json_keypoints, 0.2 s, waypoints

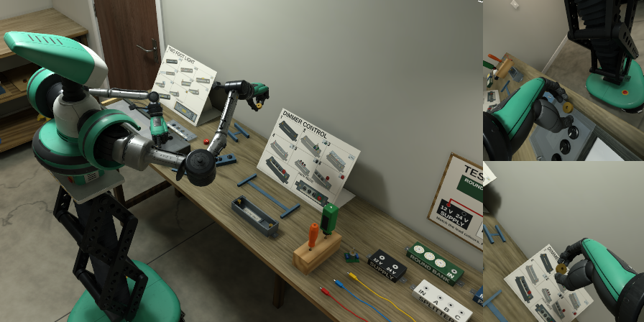R 595 -280 1289, 35 -3 -94, 88 34 32, 18, tips 15 29 124, 23 62 125, 7 63 125, -10 43 56, -22 42 51. L 377 147 957, 0 0 -100, 48 88 1, 37, tips 15 -21 124, 23 -72 125, 6 -73 125, -10 -40 66, -22 -40 59. Base. Camera -494 -1367 2232, 53 57 -62, 74 -67 2
{"right": {"points": [553.1, -276.7, 1401.3, 577.6, -286.7, 1282.7, 611.5, -273.5, 1294.7], "thumb": [15.1, 29.0, 124.1], "index": [23.3, 61.7, 125.3], "middle": [6.7, 63.0, 125.0], "ring": [-10.2, 42.6, 55.9], "little": [-22.1, 42.3, 50.8]}, "left": {"points": [376.8, 146.5, 1077.2, 390.9, 172.1, 957.4, 363.6, 122.1, 957.0], "thumb": [15.0, -20.9, 124.1], "index": [23.4, -72.4, 125.3], "middle": [6.3, -73.2, 125.0], "ring": [-9.8, -40.1, 65.8], "little": [-21.8, -39.7, 58.9]}, "base": [0.0, 0.0, 0.000]}

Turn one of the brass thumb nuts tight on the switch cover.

{"right": {"points": [552.9, -277.1, 1401.3, 584.3, -284.4, 1285.1, 604.4, -276.5, 1292.3], "thumb": [15.1, 37.0, 122.2], "index": [23.0, 58.1, 124.2], "middle": [6.1, 58.6, 123.7], "ring": [-10.6, 42.1, 56.5], "little": [-21.7, 42.3, 50.6]}, "left": {"points": [374.8, 146.2, 1076.9, 376.4, 175.2, 957.0, 375.6, 118.0, 956.8], "thumb": [15.1, -20.8, 124.2], "index": [23.3, -72.4, 125.3], "middle": [6.2, -73.5, 125.4], "ring": [-9.9, -40.2, 65.7], "little": [-21.2, -39.2, 59.4]}, "base": [0.0, 0.1, 0.000]}
